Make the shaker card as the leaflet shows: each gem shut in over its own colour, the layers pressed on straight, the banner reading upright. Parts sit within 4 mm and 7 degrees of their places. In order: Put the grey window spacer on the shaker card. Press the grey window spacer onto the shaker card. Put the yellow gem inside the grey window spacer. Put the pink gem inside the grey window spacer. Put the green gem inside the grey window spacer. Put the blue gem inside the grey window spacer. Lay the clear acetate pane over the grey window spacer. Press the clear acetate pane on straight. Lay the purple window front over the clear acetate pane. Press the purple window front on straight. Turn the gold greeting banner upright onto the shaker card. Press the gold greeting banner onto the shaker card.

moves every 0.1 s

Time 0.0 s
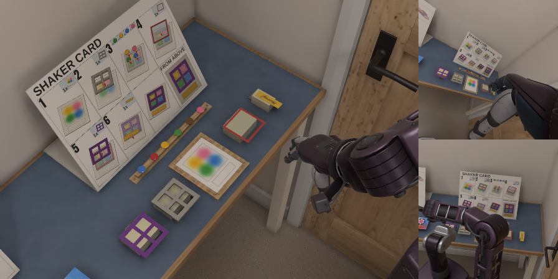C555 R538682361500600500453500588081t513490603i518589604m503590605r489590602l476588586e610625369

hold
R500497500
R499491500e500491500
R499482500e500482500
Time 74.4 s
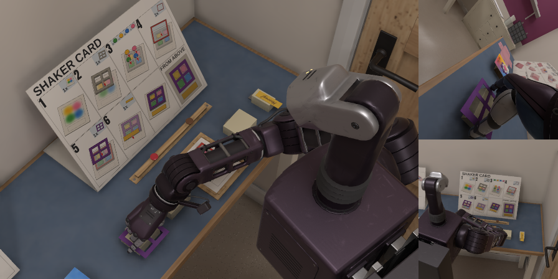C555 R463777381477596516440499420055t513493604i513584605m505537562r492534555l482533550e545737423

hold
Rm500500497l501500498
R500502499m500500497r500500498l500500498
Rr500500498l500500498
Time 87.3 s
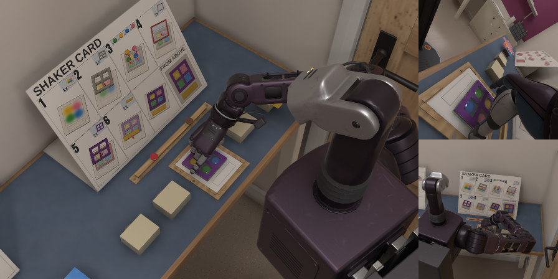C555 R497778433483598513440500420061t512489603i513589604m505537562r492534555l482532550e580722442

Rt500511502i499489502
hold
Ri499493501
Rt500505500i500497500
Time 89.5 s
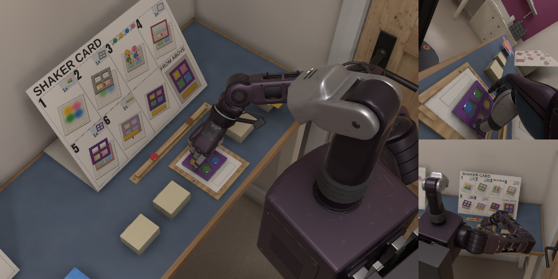C555 R496777433484598513439500420040t512504604i512575605m505537563r492534556l482533550e580722442

hold
Ri500501500
R500500499t500497500i500504500
Rt500492500i500509500
Rt500488499i500512499
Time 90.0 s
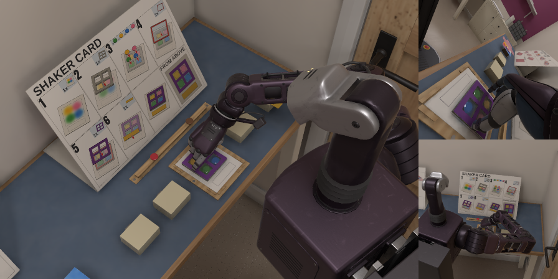C555 R496777433483598513439500420045t512500605i512580605m505537563r492534556l482533550e580722442

Rt500489498i500509498
hold
hold
hold
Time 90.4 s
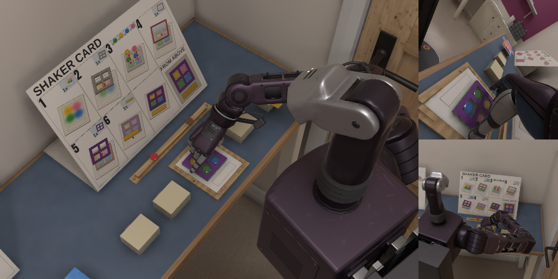C555 R496777433483598513439500420059t512489603i512585605m505537563r492534556l482533550e580722442

hold
hold
R505496505t500504501i500498500
R511493512t501510499i500491495
R521491521499500499500t500514494i500490491
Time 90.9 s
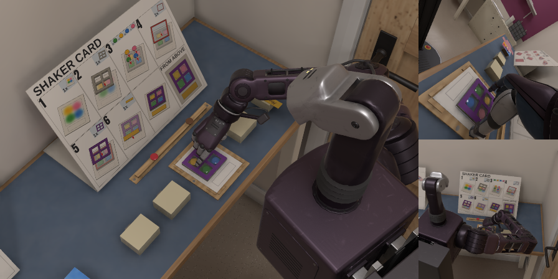C555 R499776437483598513440500420048t513497603i512577605m505537563r492534556l482533550e582721442

R528492529498500498500t500514488i500491488
R533494535497500497500t500512488i501492489
R534497538497500496500t501511492i501490494
R535499539496499495500t501510497i501490498e509488504
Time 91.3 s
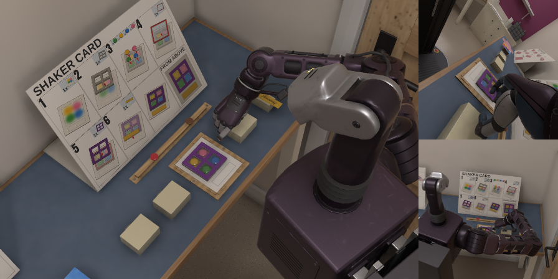C555 R513774452488599508440499420025t513513591i513565592m505537563r492534556l482533550e589717443

R536500538496499495500t501511499i501489500
R536500539496500495500t500506499i501495498m500500499r500500499l501500499e501488505
R535499538496500495500t500499500i501496500m500499500l501500500e495485507
R534499536497499495500t500502500i501496499m500500499e491482509
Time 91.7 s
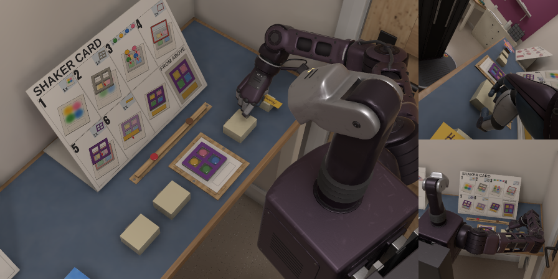C555 R528774468494600502440498420015t514519590i515557591m505536562r492534555l482533550e589712445

R531499533497499495500t500508497i502486495m500500498r500500498l500500498e486484509
R523500525498500496500t500503500i499500500m500501500r500500501l499500500e485488507
R515499517499500497500t501506498i501497499r500500499l500500499e487490505
R508499508t501498502i499507503m500500502r500500501l500500501
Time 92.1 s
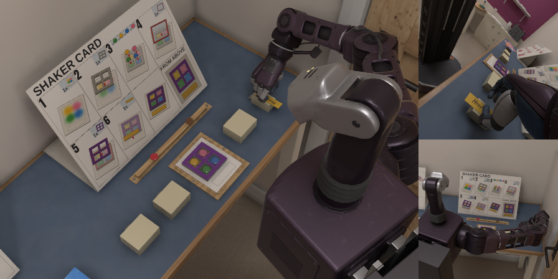C555 R537774478499600499441498420006t514526589i515551590m505537562r492534555l482533549e584706448

R502499501500500499500t500498501
R500500498
hold
hold
hold
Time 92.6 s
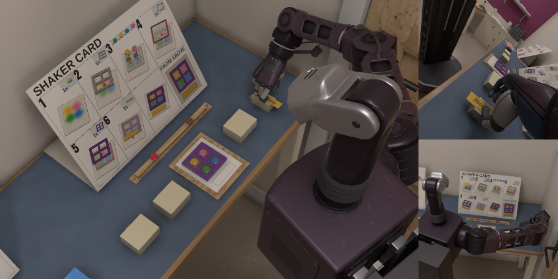C555 R537774478499600499440498420011t514523590i515556592m505537563r492534555l482533550e583706448

R500505500500501500500
R501511501e492502500
R500512501500501499500
R500508500
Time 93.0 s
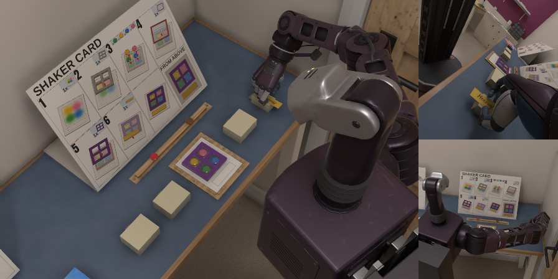C555 R537778479500600499440499420011t514523590i515556592m505537563r492534555l482533550e580707448

R500505498
hold
R500500499
hold
Rt500505500i500496500
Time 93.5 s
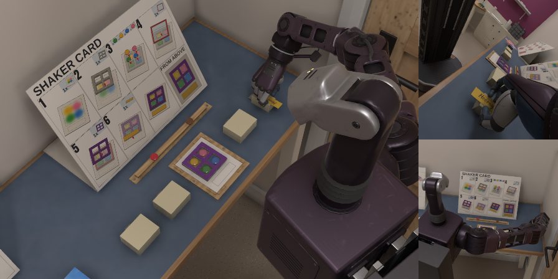C555 R537779478500600499439499420011t514523590i515556591m505537563r492534555l482533550e580708448

hold
Ri500496500
Rt500498500i500499500
Rt501501499i501497499m500500498r500500499l500500499
Rm500500497r500500498l500500498
Rr500500497l501500498
Rm500500497l501500498
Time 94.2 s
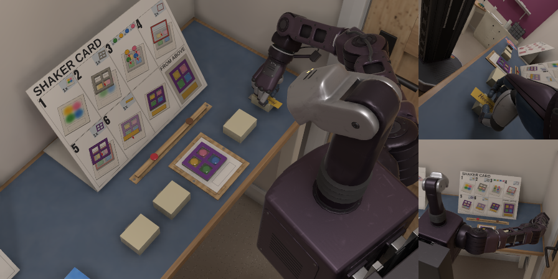C555 R537779478500600499439499420007t515526590i515554591m505537560r492534553l482533548e580708448

Rr500500498l501500498
Rm500500497r500501498
Rl500501499
Rl500501499
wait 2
Rr500500499
R500499499
R500497499
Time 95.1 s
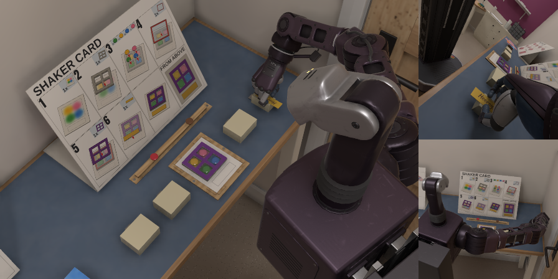C555 R537779478500600499439499420007t515526590i515554591m505537557r492535550l482534546e580707448

R501495499i500496499
R500493499t500502499
R499492499t500503499
R499494498
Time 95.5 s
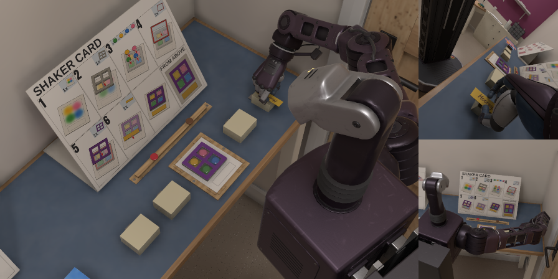C555 R537776479500600499439499420008t515525590i515553592m505537557r492535550l482534546e581706449

hold
R500499499
hold
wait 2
R499493496500502501500
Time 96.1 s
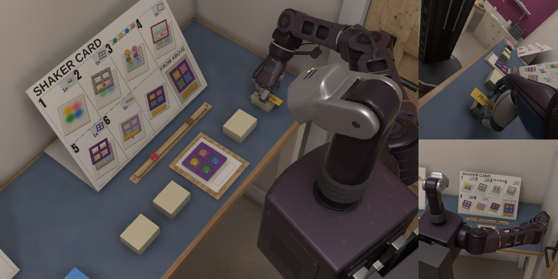C555 R537776479500600499439499420007t515525591i515553592m505537557r492535550l482534546e581706449

R497488493500505502500
R494490487500510502500
R491496481500514502500
R489499478500516503500
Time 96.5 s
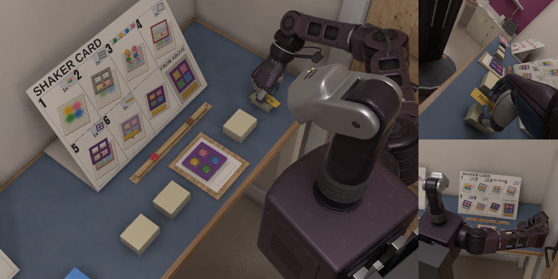C555 R535773474497600499430497429007t515525591i515553592m505537557r492535550l482534546e590704448

R488499477499517503500
R488500477499517503500
R488500477499517503500e520494494
R488500477499518503500
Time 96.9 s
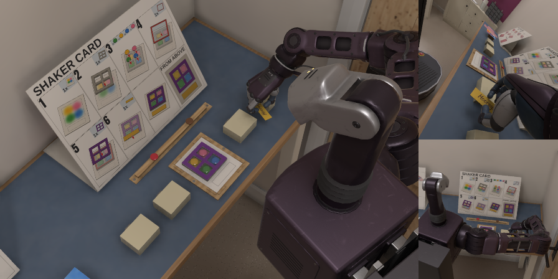C555 R530773465493600499415494447007t515525591i515553592m505537557r492535550l482534546e600702445

R488500477499518503500
R488500477499517503500
R488500477499517503500
R488500478500518503500
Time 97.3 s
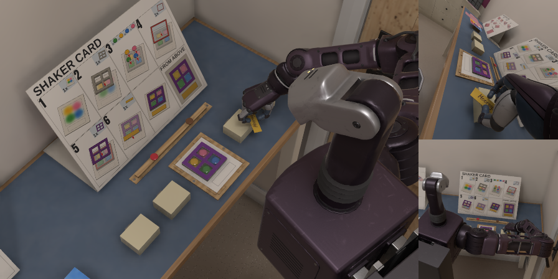C555 R525773456490599500405490470007t515525591i515553592m505537557r492535550l482534546e605700444

R488500478500517503500
R489500480499516503500
R489500480498514503500
R489500479498513503500
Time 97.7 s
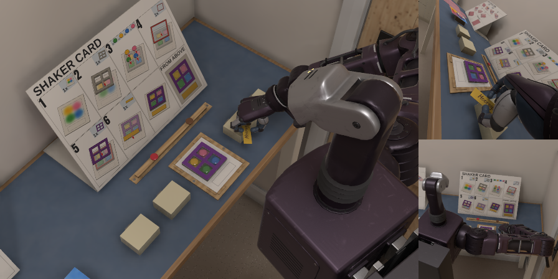C555 R521773448486599502401486492007t515525591i515553592m505537557r492535550l482534546e606698444

R489500478499514502500
R488500478500517502500
R487500479500518503500
R487500480500518504500
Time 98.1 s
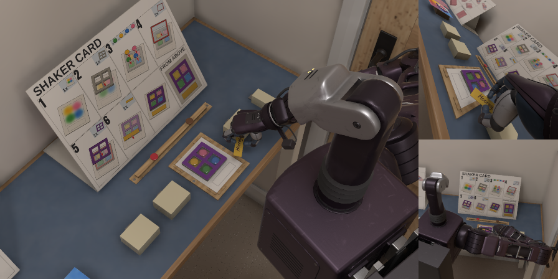C555 R516773439483599504402483514007t515525591i515553592m505537557r492535550l482534546e608709439

R488501480500517504500
R489503482501517503500
R491506484501515503500
R492508486501513503500
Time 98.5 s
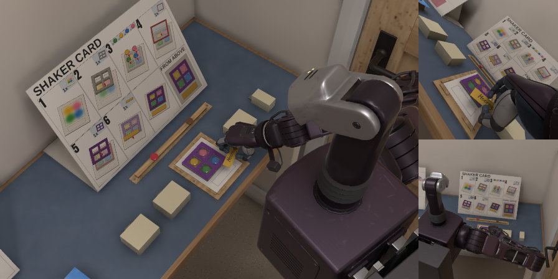C555 R512775432480598508409478536007t515525591i515553592m505537557r492535550l482534546e606721434

R493509488502512503500
R494510489502512503500
R494510489502511503500e491521487
R494509489502511503500
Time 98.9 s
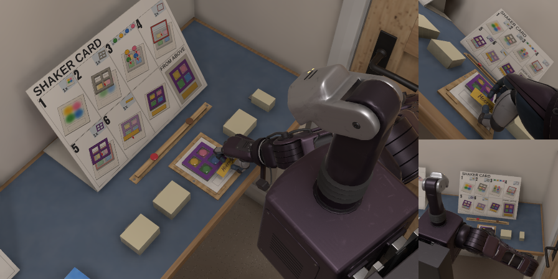C555 R510778428477596514418474550007t515525591i515553592m505537557r492535550l482534546e604731428

R495507490501509502500
R496505493501506501500
R498503496501503500500
hold
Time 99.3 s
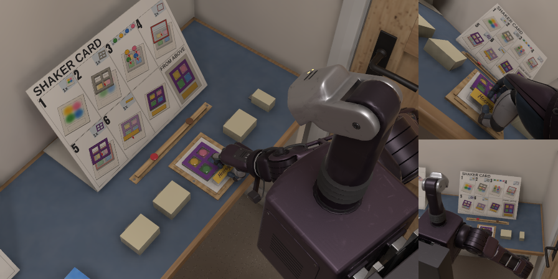C555 R508781425477596517424471558007t515525591i515553592m505537557r492535550l482534546e601737424

hold
R499500500500500500500
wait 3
R499503500
R498505501
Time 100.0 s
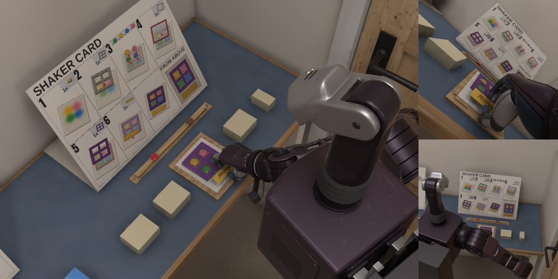C555 R508781425477596518424471558007t515525591i515553592m505537556r492535550l482534546e601737424

R498506500
R498504500
Rt499503499
R499501500
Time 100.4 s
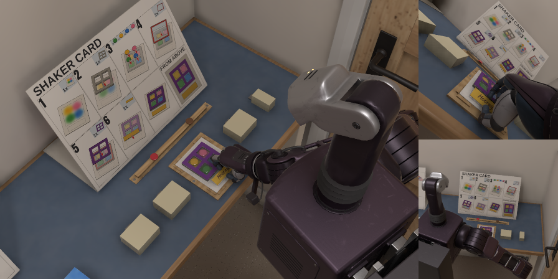C555 R508783426477596517424471558007t515525591i515553592m505537557r492535550l482534546e600737423

hold
hold
Rt500502499i500498499
Rt500501500i500499500
Rt500499500i500501500
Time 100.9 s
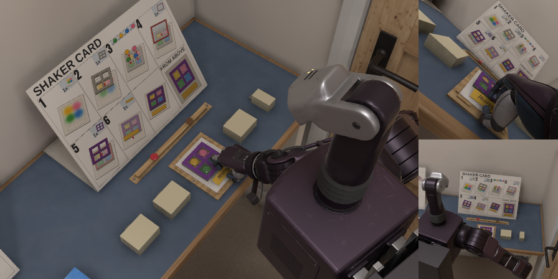C555 R508783426477596517424471558008t514525591i515553592m505537556r492535550l482534546e600737423

Rt500497500i500503500
hold
Rt500499500m500500502r500500502l500500501
Rm500500503
Rm500500503l500500501
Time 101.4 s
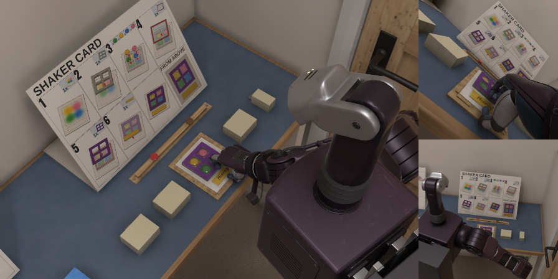C555 R508783426477596517424471558011t514523591i515556592m505537558r492534551l482534546e600737423

R500499499r500500502l500499502
R500497499m500500501
R499495499m500500502r500500502l500499502
R499492500t501500500
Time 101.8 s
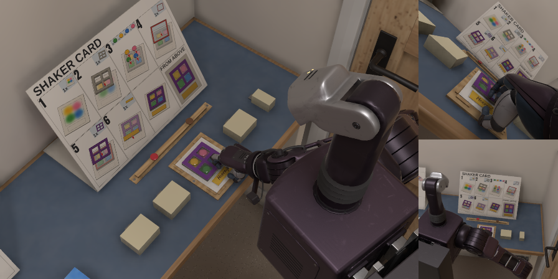C555 R508782425477596517424471558011t514523591i515556592m505536560r492534553l482533548e601737423

R499492500m500500502r500500501l500500501
R499494499r500500501l500500501
hold
hold
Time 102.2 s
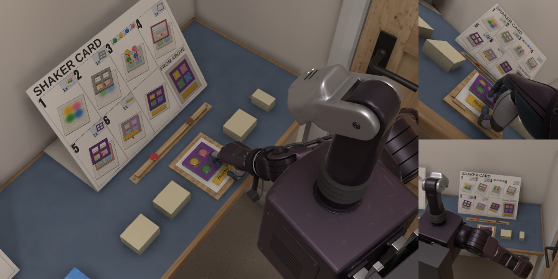C555 R508780425477596517424471558011t514523591i515556592m505536562r492534555l482533550e601737424

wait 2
Rt500505500i500495500
hold
Ri500495500
Ri501495500
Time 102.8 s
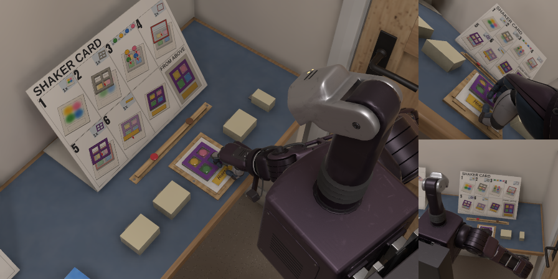C555 R508780425477596517424471558004t514527591i515552592m505536562r492534555l482533550e601737424

Rt500501500
Rt500497500i500499500
Rt501505497i501493496m500500499
Rt500504500i500499500m500500501
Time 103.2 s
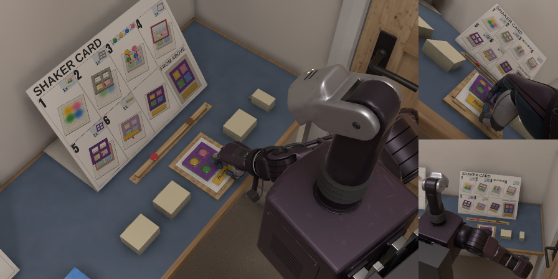C555 R508780425477596517424471558002t515528590i515547591m505536562r492534555l482533550e601737424

Rm500500501
Rt500504499i500496499m500501500
R500501500499500499500t502511493i503488492m500500497r500500498l501501498
R500502500498500497500t500500501i500501500m499500500r500499501l501500500
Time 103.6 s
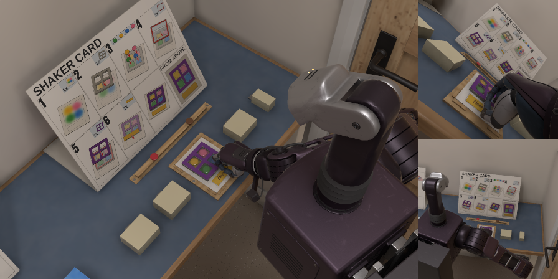C555 R508780425477596517424472558000t515534589i516543589m505537561r492534554l482533549e600737424

R499503500497500496500m500500501
R498503500497500496500
R499504500497500496500
R499504500496500495500t500499500
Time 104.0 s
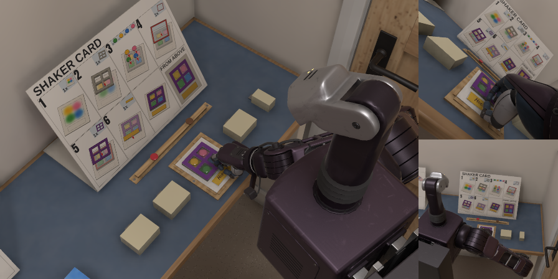C555 R508781426483598513422478559000t515532591i516547591m505537562r492533556l483533550e599736425

R499504500496500495500
R499503501497500495500
R500504500497500496500
R499505500497500496500
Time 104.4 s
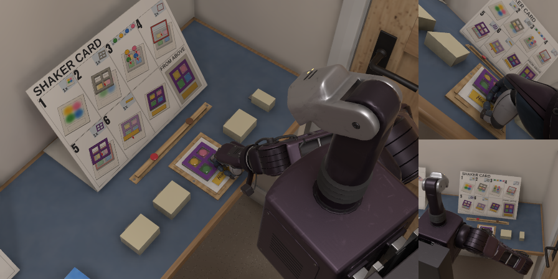C555 R508783426489599508421487560000t515532591i516547591m505537562r492533556l483533550e596736427

R499505500
R499505500
R500506499
R500506499i499502502
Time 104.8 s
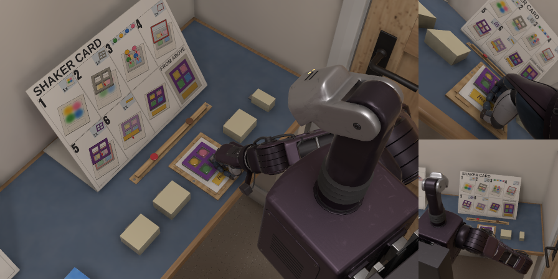C555 R508784426491599507421488560000t515532591i516546590m505537562r492533556l483533550e596736427

R500504499
R500500499i499502503
R500497500i499502503
R499494500i499502502
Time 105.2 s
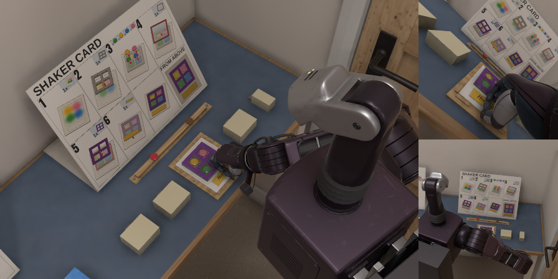C555 R508784426491599507421489560000t515532591i515547592m505537562r492533556l483533550e596736427

R499494500
R499496499i500500499
Ri500499499
hold
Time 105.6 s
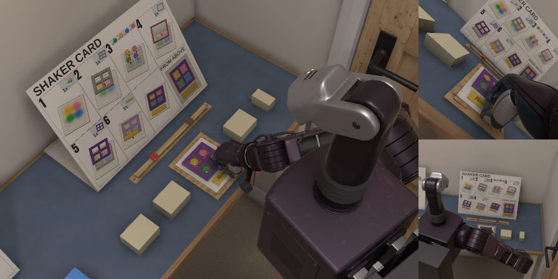C555 R508782426491599507421489560000t515531591i515548592m505537562r492533556l483533550e596735428

hold
R500491499t499488500i498512499e500494506
R499480500501500501500t498479501i497523500
R495471502504500505500t498478502i498522502
